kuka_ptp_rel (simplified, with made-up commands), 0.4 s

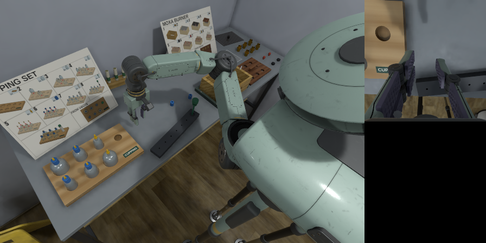R joints 42 104 -75 116 -71 97 -107, 623 131 946, 1 1 -100, 5 -100 -1, 33. Torso joints 619. Base. Camera 164 408 1610, 39 -48 -79, -68 -73 11

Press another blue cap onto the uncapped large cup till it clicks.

PTP_REL {A1 12.55, A2 -3.10, A3 -0.54, A4 0.93, A5 -2.87, A6 0.70, A7 -12.17}
SET_torso({t1 -0.9})
